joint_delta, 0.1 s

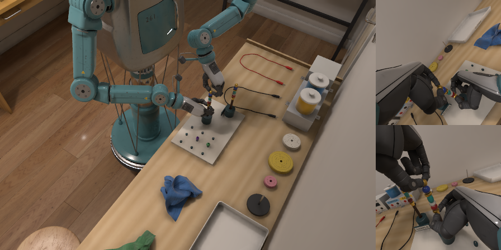R joints 10 28 -44 103 4 -23 93, 441 -27 107, 19 84 -50, 98 -22 0, 1, tips 18 34 106, 19 55 108, 6 45 62. L joints 79 11 -97 104 37 -86 94, 440 -29 191, 0 0 -100, -100 7 0, 1, tips 18 -34 106, 19 -57 108, 7 -43 67. Torso joints 401. Base. Camera 891 -759 1133, -36 47 -81, 75 66 5

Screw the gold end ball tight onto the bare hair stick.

R500500500503500497500499t501507497i502493496m500500500 L536571470524538708278499t500495497i501507497m500500497 T499 B500500500
